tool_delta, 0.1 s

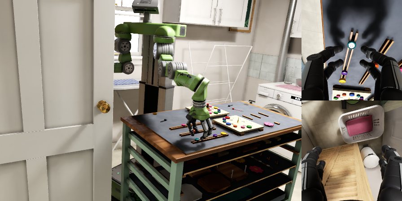R -574 442 1747, 0 100 0, 34 0 -94, 126, tips 18 -74 147, 18 74 147, -18 74 147, -18 -74 147. L 264 473 1128, 14 98 13, -67 0 74, 38, tips 18 27 147, 18 -27 147, -18 -28 146, -18 27 146. Base. Camera 522, 2 27 96, 100 -6 0

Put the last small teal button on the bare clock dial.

R500500499t500500500i500500500m500500500r500500500 L502500513500500500479t500488500i500512500m500512500r500488500 B500500500
